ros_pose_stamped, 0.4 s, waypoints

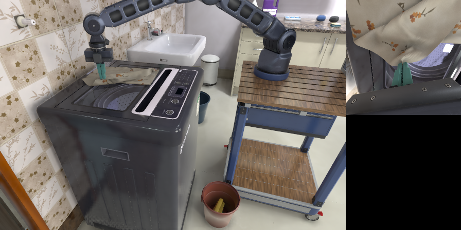R 915 507 983, 2 4 -100, -92 -39 -4, 2. Camera 322 1285 1391, 26 -78 -56, -95 -31 -1
pose: {position: {x: 0.9146, y: 0.5070, z: 0.9826}, orientation: {x: -0.833, y: 0.553, z: 0.001, w: 0.023}}
gripper: {position: 0.0019}

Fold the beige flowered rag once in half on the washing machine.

pose: {position: {x: 0.9603, y: 0.4404, z: 1.0542}, orientation: {x: -0.860, y: 0.498, z: -0.011, w: 0.114}}
gripper: {position: 0.0000}
